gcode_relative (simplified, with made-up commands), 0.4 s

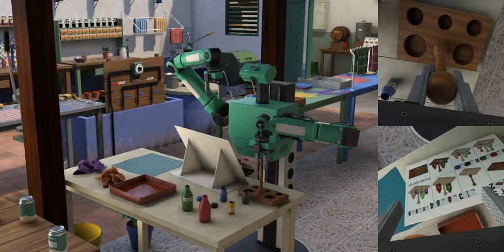R 304 -136 441, -4 1 -100, 30 96 -1, 110. L 425 259 166, -1 0 -100, 1 100 0, 30. Base. Camera 2232 1487 887, -71 -66 -24, -68 73 -1

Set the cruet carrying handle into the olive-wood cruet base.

T1 G91 G1 X0.0 Y0.4 Z0.0
T2 G91 G1 X1.3 Y3.9 Z0.1 A0.0 B0.0 C0.0 S20.4
